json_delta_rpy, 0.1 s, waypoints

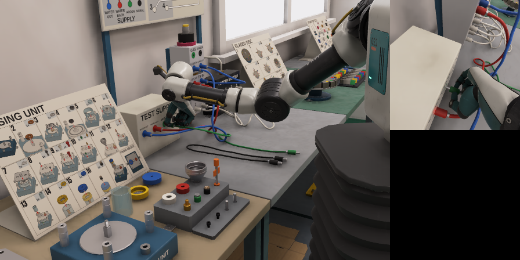R 539 -575 73, 46 6 -89, -49 -82 -31, 2, tips 17 35 106, 19 57 108, 7 45 63, -10 43 56, -22 41 51. Base. Camera 377 759 548, 5 -94 -34, -100 -4 -4

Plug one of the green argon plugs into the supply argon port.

{"arm": {"position": {"x": 4.7, "y": -2.2, "z": 0.3}, "rotation": {"roll": -0.6, "pitch": -0.6, "yaw": 0.0}, "grip": 0.01, "thumb": {"thumb_x": 3.0, "thumb_y": 23.0, "thumb_z": -15.3}, "index": {"index_x": 4.8, "index_y": -23.0, "index_z": -16.5}, "middle": {"middle_x": 0.0, "middle_y": -0.8, "middle_z": 0.7}, "ring": {"ring_x": -0.1, "ring_y": 0.3, "ring_z": -0.2}, "little": {"little_x": 0.7, "little_y": -0.9, "little_z": 0.9}}, "base": {"forward": -0.1, "left": -0.1, "turn_left": 0.0}}
